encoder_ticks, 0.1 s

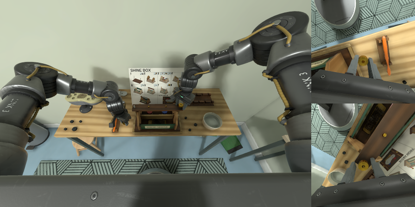R joints 102 14 -131 96 -51 8 -146, 528 -161 989, -1 0 -100, 69 72 0, 44. L joints 83 25 -119 102 -59 -12 135, 463 201 890, 0 -1 -100, 49 87 0, 27. Torso joints 863. Base. Camera 124 0 1555, 60 -1 -80, -1 -100 0
3213,2211,560,3145,1463,2143,388,44,2992,2338,694,3204,1373,1907,3580,27,863,0,0,2048

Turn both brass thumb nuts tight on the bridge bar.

3213,2211,561,3146,1463,2143,388,44,3054,2350,714,3265,1328,1945,3628,0,863,0,0,2048
